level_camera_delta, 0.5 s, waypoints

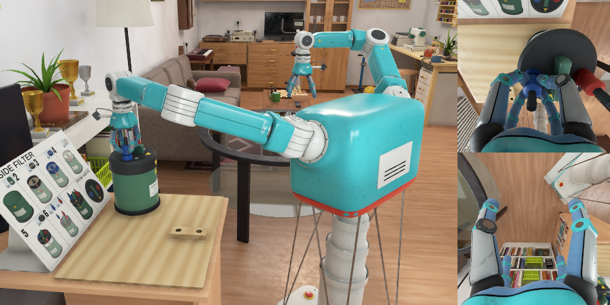R 305 366 1581, 0 100 0, -77 0 -64, 126, tips 0 -73 123, 72 0 123, 0 72 123, -72 0 123. L -331 444 1131, -1 100 0, -63 -1 78, 21, tips 0 15 122, 18 0 122, 0 -19 122, -16 0 122. Base. Camera 685, 0 38 93, 100 0 0

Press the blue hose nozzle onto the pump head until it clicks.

R499500500m500500500 L500511500500500499485t500469475i458500462m500542462r539500464 B500500500
